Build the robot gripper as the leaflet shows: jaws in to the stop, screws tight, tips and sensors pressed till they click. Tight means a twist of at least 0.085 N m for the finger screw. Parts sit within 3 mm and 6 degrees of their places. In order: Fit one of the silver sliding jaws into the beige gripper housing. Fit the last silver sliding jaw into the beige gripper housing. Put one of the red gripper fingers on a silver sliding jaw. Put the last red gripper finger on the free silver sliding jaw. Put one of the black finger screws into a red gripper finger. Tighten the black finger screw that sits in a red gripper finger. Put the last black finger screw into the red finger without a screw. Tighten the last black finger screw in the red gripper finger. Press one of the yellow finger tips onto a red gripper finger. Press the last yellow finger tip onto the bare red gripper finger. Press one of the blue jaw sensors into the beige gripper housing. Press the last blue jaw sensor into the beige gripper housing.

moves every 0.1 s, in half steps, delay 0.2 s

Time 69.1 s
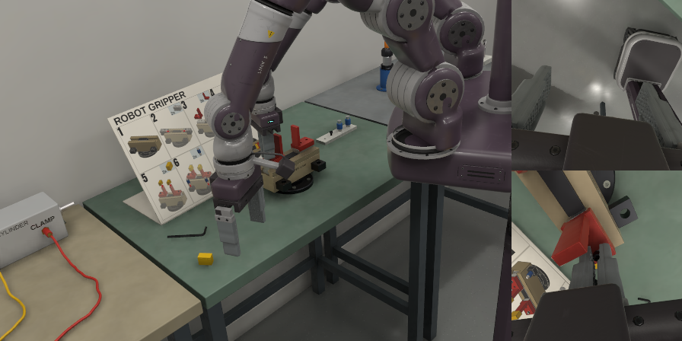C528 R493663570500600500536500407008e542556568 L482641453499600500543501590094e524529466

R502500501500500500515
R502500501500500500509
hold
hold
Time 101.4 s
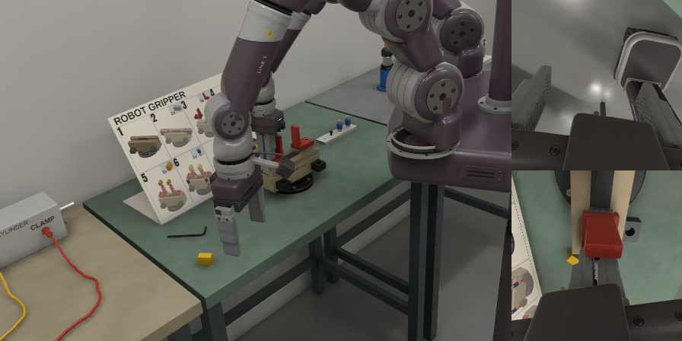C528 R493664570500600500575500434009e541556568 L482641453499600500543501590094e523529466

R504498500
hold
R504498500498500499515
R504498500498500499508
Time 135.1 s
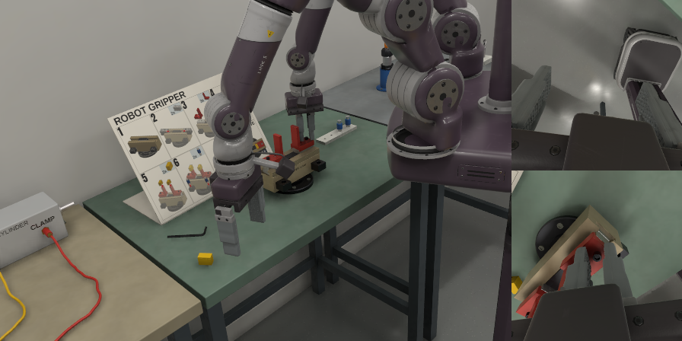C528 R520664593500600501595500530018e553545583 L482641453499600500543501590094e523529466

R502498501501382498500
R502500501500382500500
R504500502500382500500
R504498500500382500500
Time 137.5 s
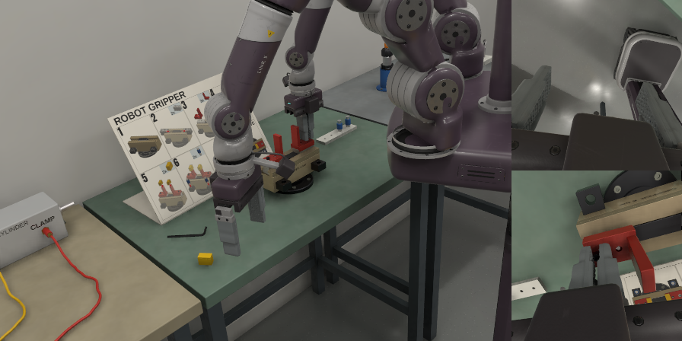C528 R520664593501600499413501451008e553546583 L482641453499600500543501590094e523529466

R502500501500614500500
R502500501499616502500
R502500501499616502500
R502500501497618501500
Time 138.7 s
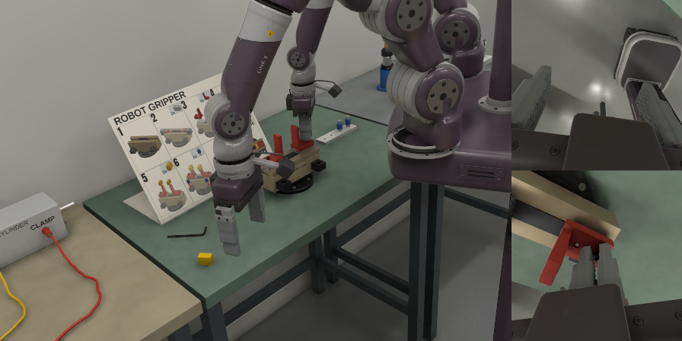C528 R520664593499600500542500591008e553545583 L482641453499600500543501590094e523529466

R503500499499618502500
R503500499499616502500
R503500499499616502500
R503500499499616502500
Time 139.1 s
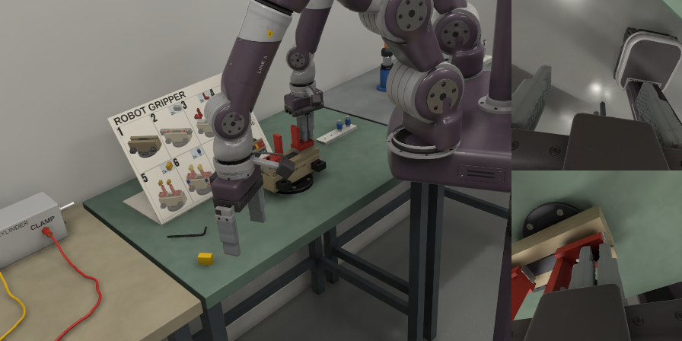C528 R520664593500600501593500536008e553545582 L482641453499600500543501590094e523529466

R503500499499616502500
R503500499499618502500
R503500499499616502500
R503500499499614502500
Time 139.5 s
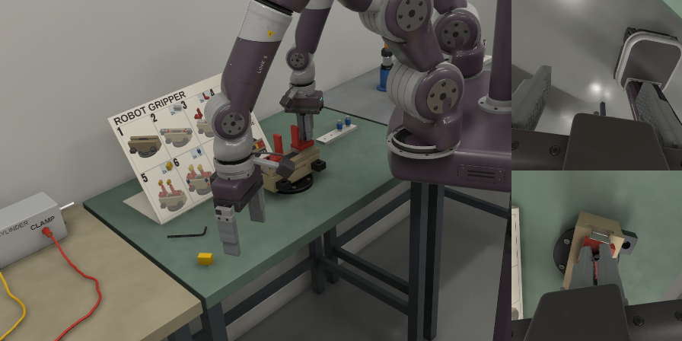C528 R520664593501600501582500443008e553546582 L482641453499600500543501590094e523529466

R502500501499594502500
R502500501499566502500
R502500501500536500500
hold
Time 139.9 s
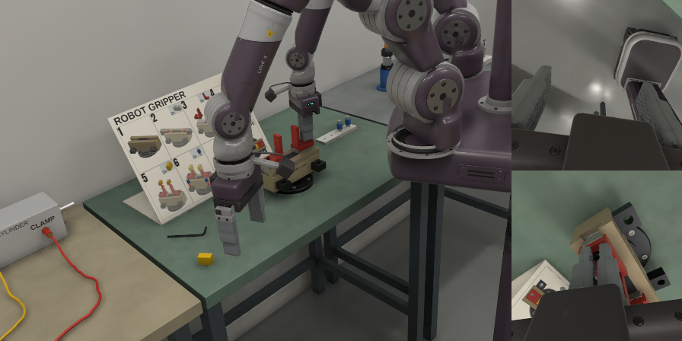C528 R520664593501600501521500402008e553546583 L482641453499600500543501590094e523529466

hold
hold
R502500501500500500514
R502500501500500500509
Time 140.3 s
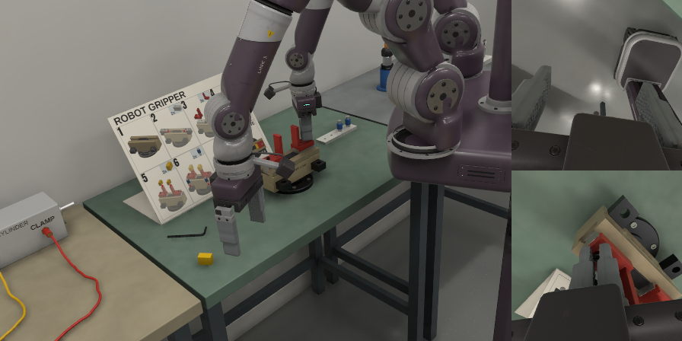C528 R520664593501600501511500401008e553546583 L482641453499600500543501590094e523529466

hold
hold
R503498499499488502500
R503498499499464502500
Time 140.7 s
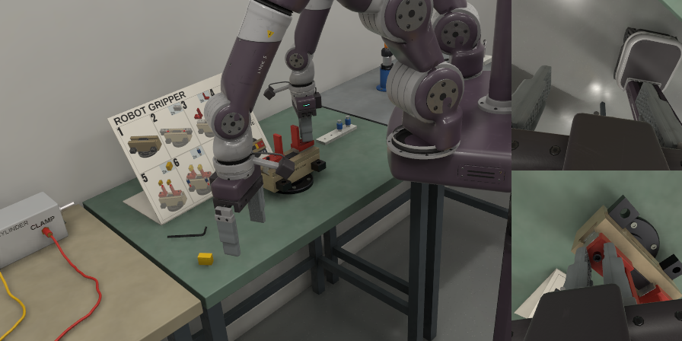C528 R520664593501600501511500401017e553546583 L482641453499600500543501590094e523529466

R502500501500434500500
R504500502501406498500
R504498502500388500500
R502498501500384500500
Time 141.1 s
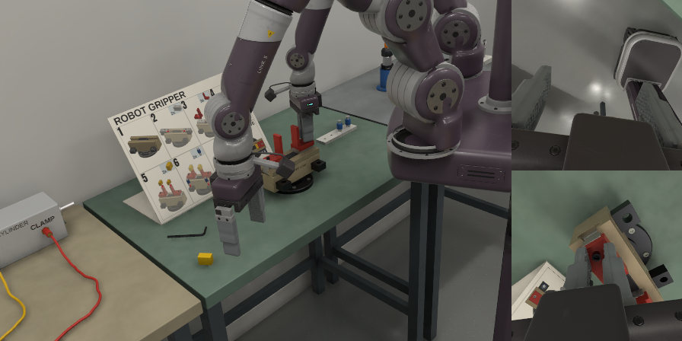C528 R520664593501600501545500411017e553546583 L482641453499600500543501590094e523529466

R502498501500382500500
R502498501500382500500
R502498501500382500500
R502500501502382501500
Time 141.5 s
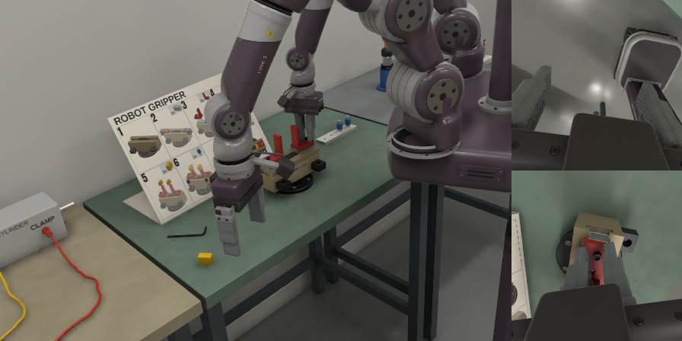C528 R520664593500600501597500476017e553546583 L482641453499600500543501590094e523529466

R502500501502384501500
R504498502500384500500
R504498502501382498500
R502498501501382498500
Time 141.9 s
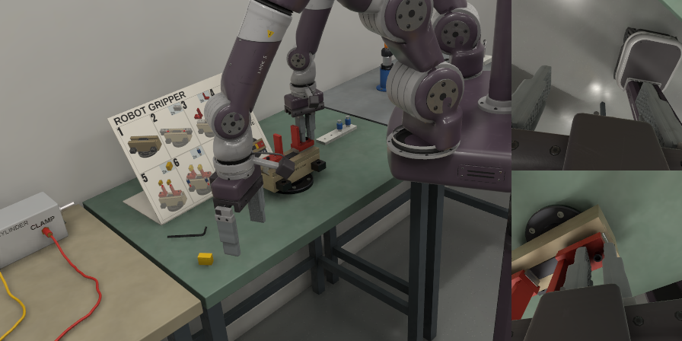C528 R520664593499600501581500558017e553545583 L482641453499600500543501590094e523529466

R502500501500382500500
R502500501500384500500
R503498499502382501500
R503498499502382501500
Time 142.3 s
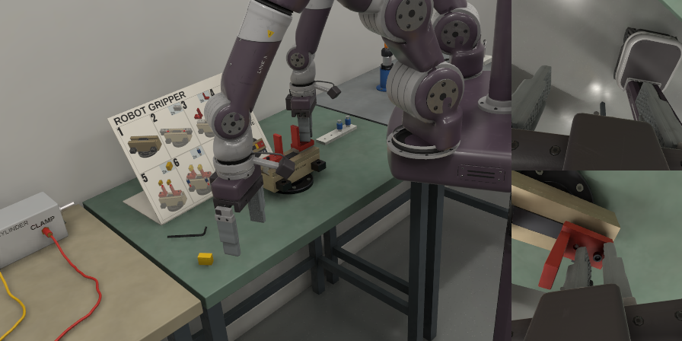C528 R520664593499600500507501600017e553546583 L482641453499600500543501590094e523529466

R504498502500384500500
R504498502500384500500
R502498501502384501500
R502500501502384501500
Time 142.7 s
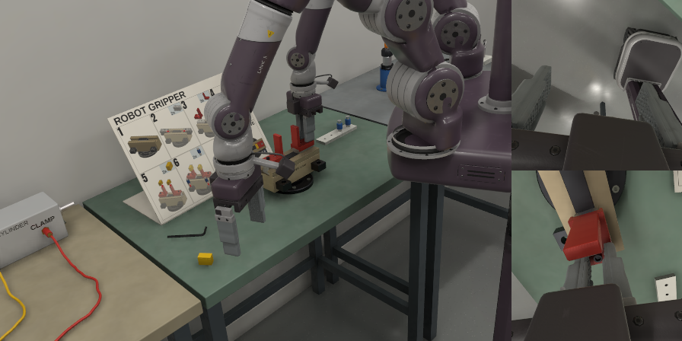C528 R520664593500600499428500569017e553546583 L482641453499600500543501590094e523529466

R502500501500384500500
R504498500501382498500
R504498502502396501500
R502498501502420501500
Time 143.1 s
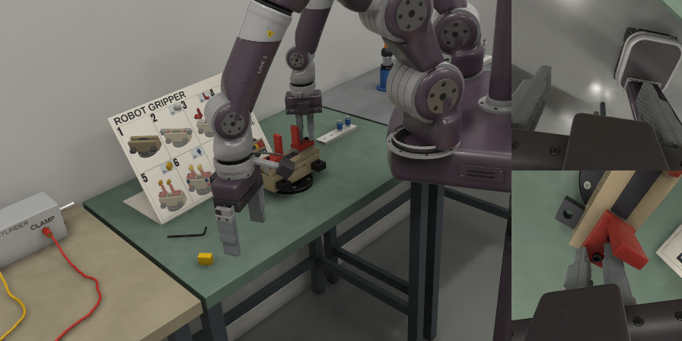C528 R520664593500600499401500489017e553546583 L482641453499600500543501590094e523529466

R502498501500448500483
R502498501500478500500
hold
hold
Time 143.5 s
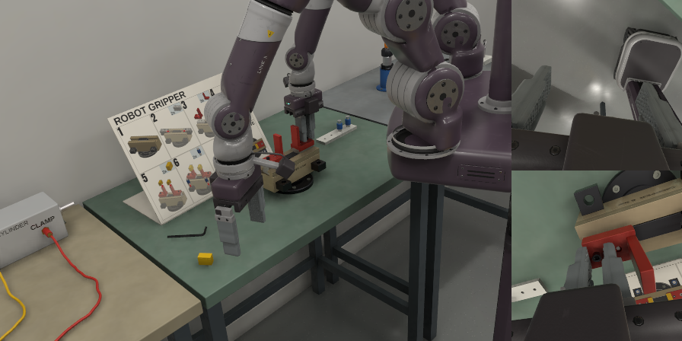C528 R520664593501600500419501441009e553546583 L482641453499600500543501590094e523529466

R503498499500514500500
R503498499499534502500
R502498501499560502500
R502498501498586499500
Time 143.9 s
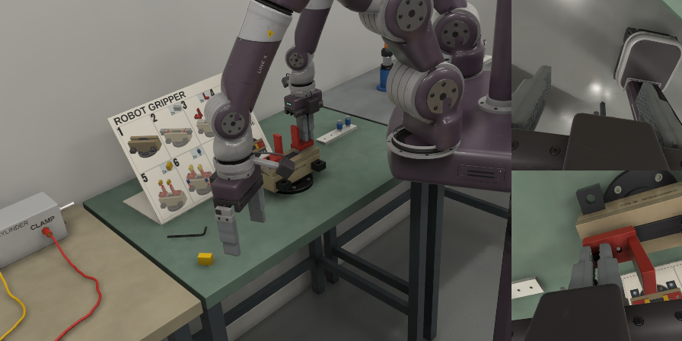C528 R520664593501600500415500447009e553546583 L482641453499600500543501590094e523529466

R502498501498604499500
R502498501500606500500
R502498501500608500500
R502498501499608502500
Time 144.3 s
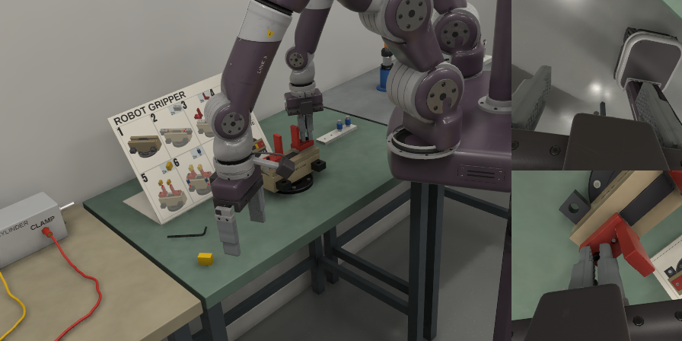C528 R520664593500600499400500510009e553546583 L482641453499600500543501590094e523529466

R502500501499608502500
R502500501500608500500
R504500502498606499500
R504500500497608501500
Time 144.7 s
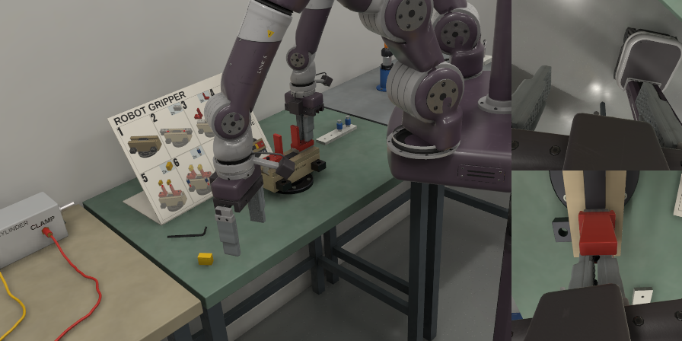C528 R520664593499600500438500579009e553546583 L482641453499600500543501590094e523529466

R504500500499608502500
R503500499500608500500
R503500499498608499500
R503500499497608501500
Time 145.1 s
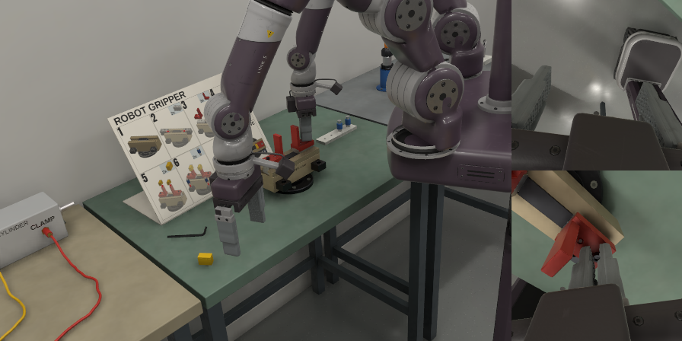C528 R520664593499600501513500599009e553545583 L482641453499600500543501590094e523529466

R503500499497608501500
R503500499497608501500
R503500499499608502500
R503500499500608500500
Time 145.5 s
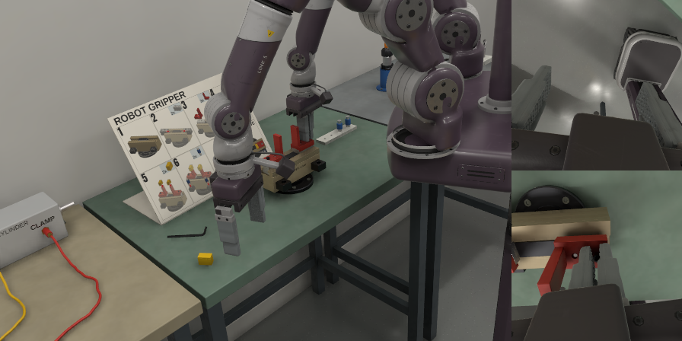C528 R520664593500600501581500559009e553546583 L482641453499600500543501590094e523529466

R503500499497608501500
R503500499497610501500
R503500499499608502500
R503500499500608500500
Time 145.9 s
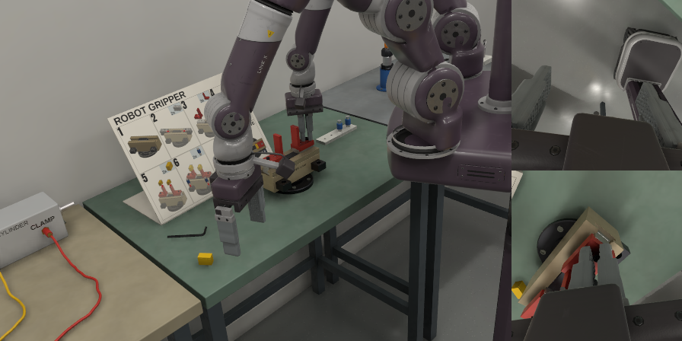C528 R520664593500600501599500483009e553546583 L482641453499600500543501590094e523529466

R503500499499608502500
R503500499499608502500
R503500499499596502500
R503500499500576500500
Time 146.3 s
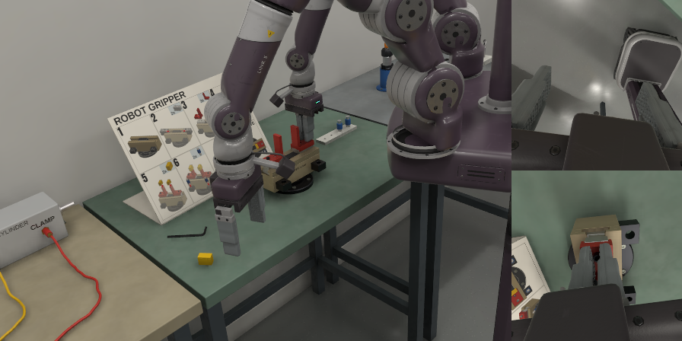C528 R520664593501600501556500417009e553546583 L482641453499600500543501590094e523529466

R502500501500548500500
hold
R502500501500504500500
hold
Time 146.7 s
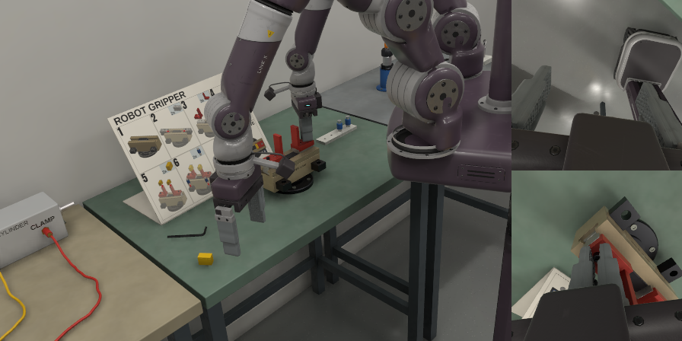C528 R520664593501600501511500401009e553546583 L482641453499600500543501590094e523529466

hold
R502500501499500502515
R502500501499500502509
R502500501500500500500
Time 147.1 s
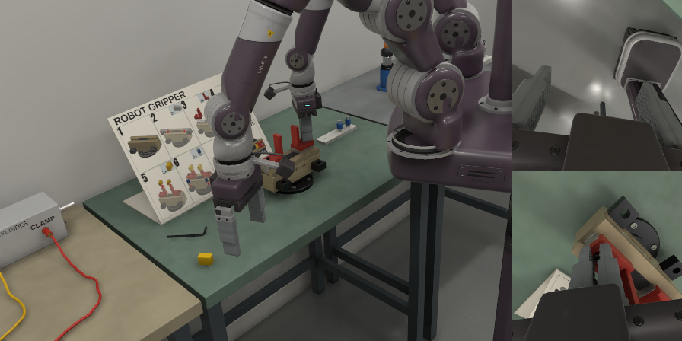C528 R520664593501600500511500401017e553546583 L482641453499600500543501590094e523529466

hold
R503496499500488500500
R503496499500466500500
R502496501500436500500
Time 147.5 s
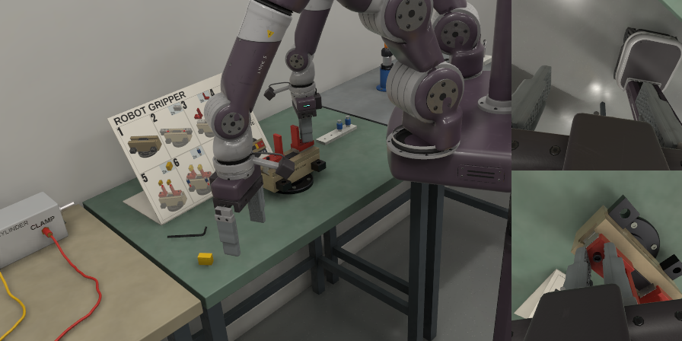C528 R520664593501600500514500401018e553546583 L482641453499600500543501590094e523529466

R502498501500408500500
R502498501500394500500
R502498501500390500500
R504498502500386500500
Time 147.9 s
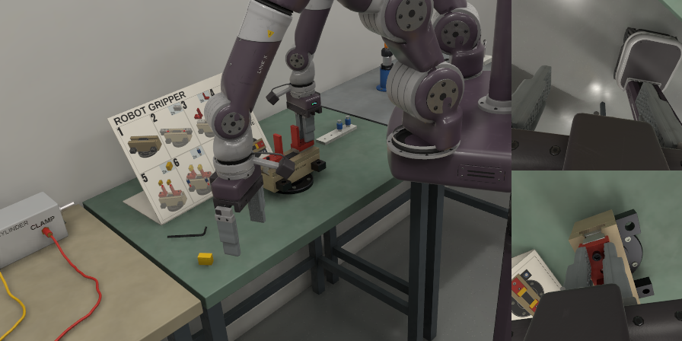C528 R520664593501600501568500427018e553546582 L482641453499600500543501590094e523529466

R504498502500388500500
R502498501500388500500
R502498501500388500500
R502500501502388501500
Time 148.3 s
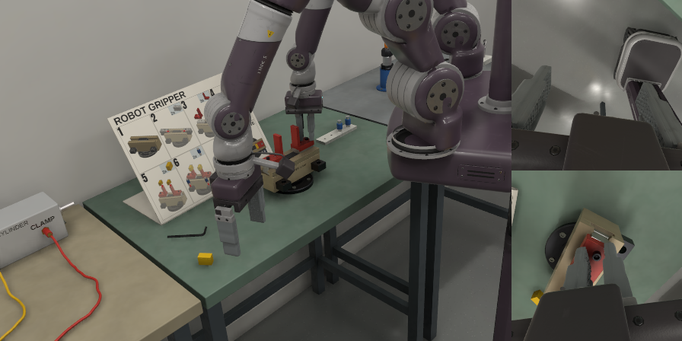C528 R520664593500600501600500492018e553546583 L482641453499600500543501590094e523529466

R502500501502388501500
R502498501500386500500
R502498501501386498500
R502498501501388498500
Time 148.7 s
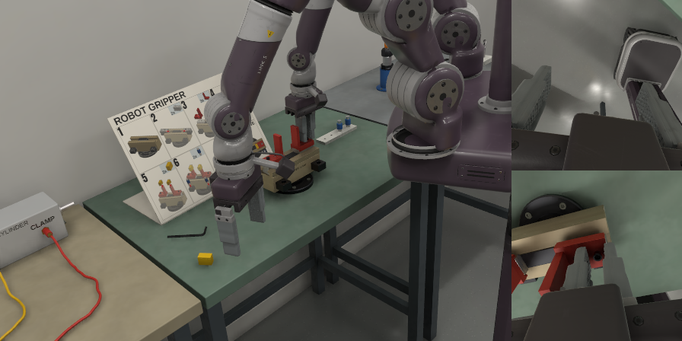C528 R520664593499600501573500568018e553545583 L482641453499600500543501590094e523529466

R502498501500388500500
R502498501500388500500
R504500502502388501500
R504500502502386501500
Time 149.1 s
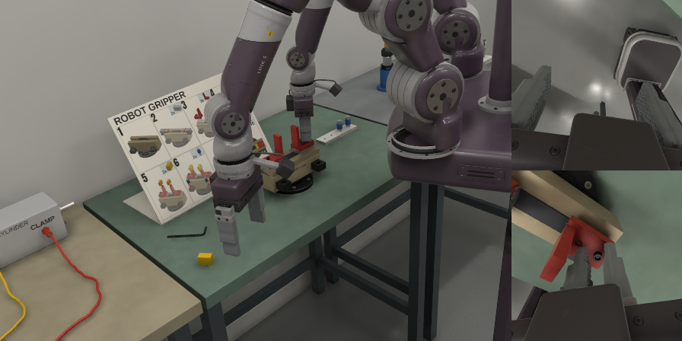C528 R520664593499600500488500599018e553545583 L482641453499600500543501590094e523529466

R503498499500388500500
R503498499500400500500
R502498501500424500500
R504498502500450500483
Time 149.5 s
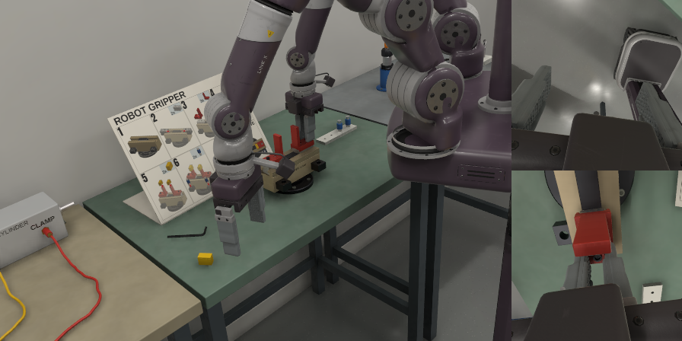C528 R520664593500600499420500560018e553546583 L482641453499600500543501590094e523529466

R504498502500478500500
hold
hold
R502500501500512500500
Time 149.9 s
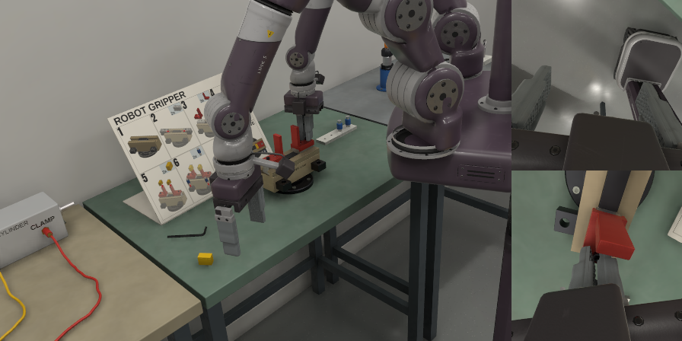C528 R520664593500600499408500540008e553546583 L482641453499600500543501590094e523529466

R502500501500534500500
R502500501500562500500
R502500501500590500500
R502500501500606500500
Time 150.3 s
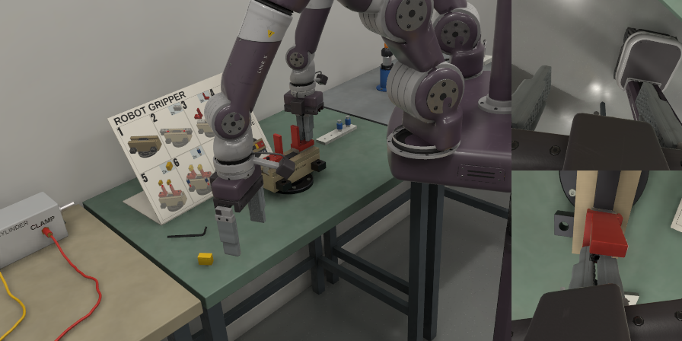C528 R520664593500600499421500562008e553546583 L482641453499600500543501590094e523529466

R502500501499610502500
R504500502499612502500
R504500500499612502500
R503500499498612499500
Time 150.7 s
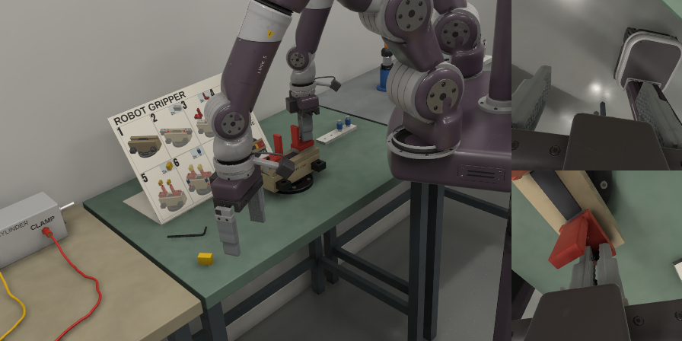C528 R520664593499600500490500600008e553545583 L482641453499600500543501590094e523529466

R503500499498612499500
R503500499497612501500
R503500499499612502500
R503500499499612502500
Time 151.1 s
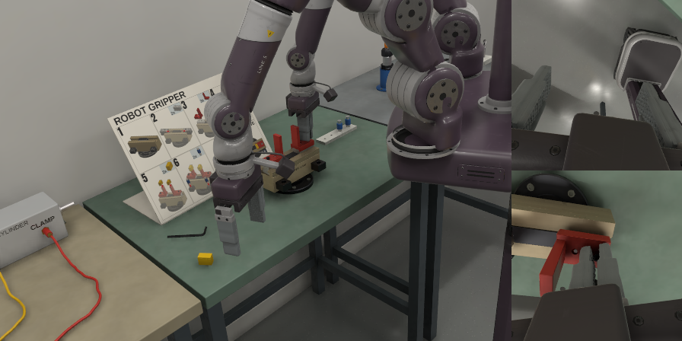C528 R520664593499600501566500575008e553545583 L482641453499600500543501590094e523529466

R503500499497612501500
R503500499497598501500
R503500499500578500500
R503500499500564500500
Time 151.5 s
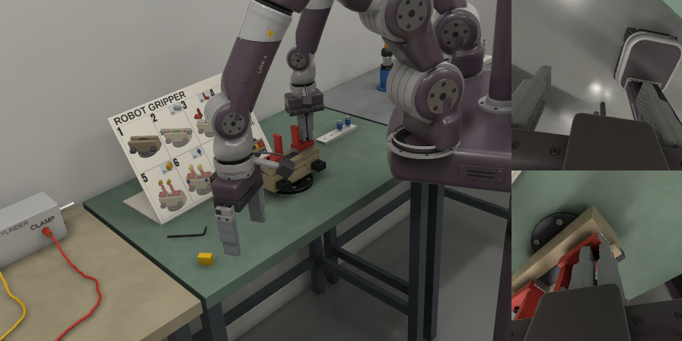C528 R520664593500600501600500505008e553545583 L482641453499600500543501590094e523529466

R503500499499560502500
R503500499499560502500
R503500499499562502500
R503500499498562499500
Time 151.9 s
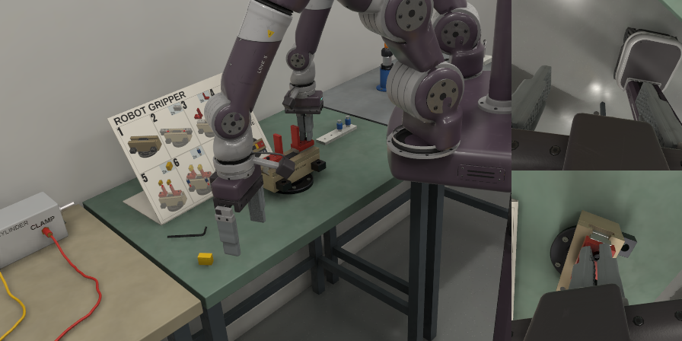C528 R520664593500600501593500464008e553546582 L482641453499600500543501590094e523529466

R503500499498562499500
R503500499499550502500
hold
R502500501500506500500
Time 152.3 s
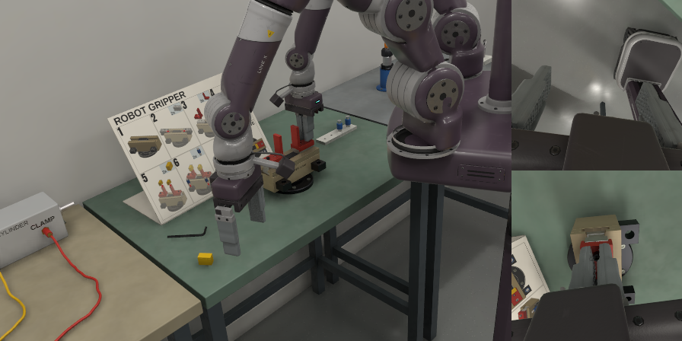C528 R520664593501600501566500425008e553546583 L482641453499600500543501590094e523529466

hold
hold
R503500499500500500515 L500510546500512500460
R503496499500500500511 L496524592500526500460
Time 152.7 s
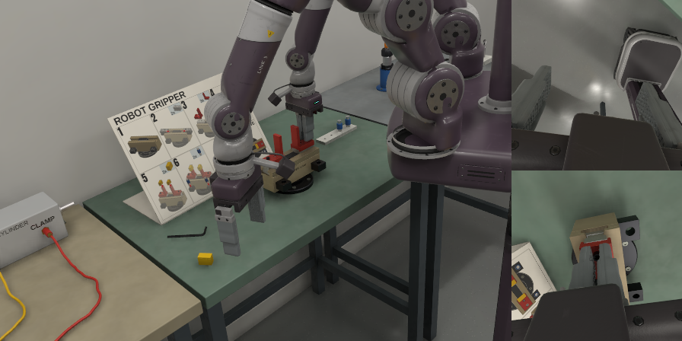C528 R520664593501600501564500423008e553546583 L482641453499600500543501590094e523529466

R502476501 L495530611500530500460
R506452507 L494530613500530500475
R531444533 L495528611502532501500
R559446563 L497528610502532501500
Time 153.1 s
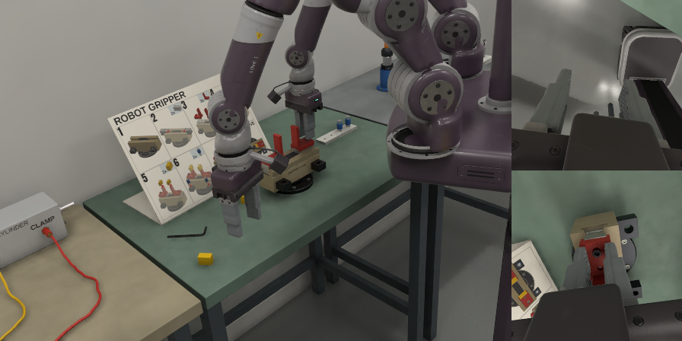C528 R520659593501600501564500423019e555542582 L480647474500600499560501580054e519532477

R571448577 L497530610502530501500
R574450581500500500500 L496530612502530501500
R574448581 L494530613502532501500
R573448578 L492530612502532501500
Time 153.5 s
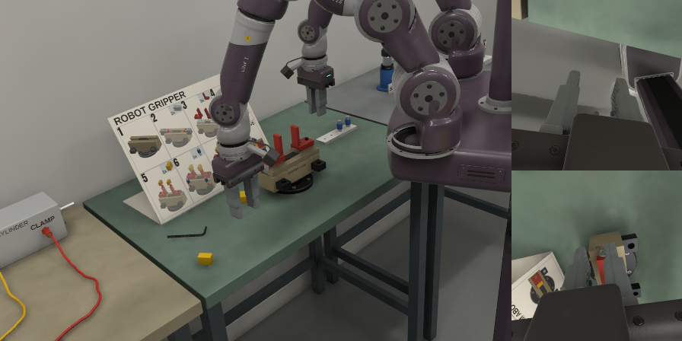C528 R534648608500600500564500423019e568533588 L479654497500600499576501565036e514537491

R573448578 L491530610504530502500
R573448578 L493530610504530502500
R573448578 L494530609503530499500
R575448579 L493530610503532499500
